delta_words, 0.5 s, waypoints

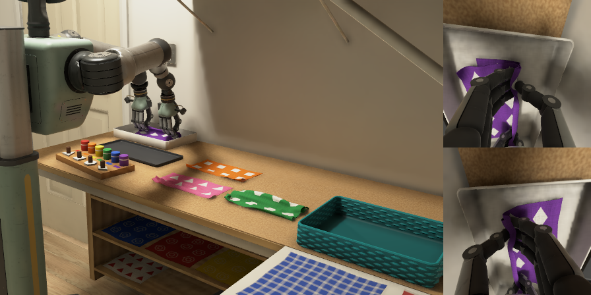R -199 555 2091, 9 99 12, -58 15 -80, 0, tips 0 -20 143, 23 -6 144, 0 -2 145, -23 -6 143. L -329 553 2197, 9 99 12, 58 -15 80, 0, tips 0 5 142, 23 -11 147, 0 -11 148, -23 -11 147. Base. Camera 1373, 1 28 96, 100 -3 0

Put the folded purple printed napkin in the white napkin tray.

R right 7 down 11 away 11 tipaway 0t500505498i500500500m500496498r500500500 L right 11 down 14 away 16 tipnear 1t500495497i500501500m500508497r500500500 B500500500
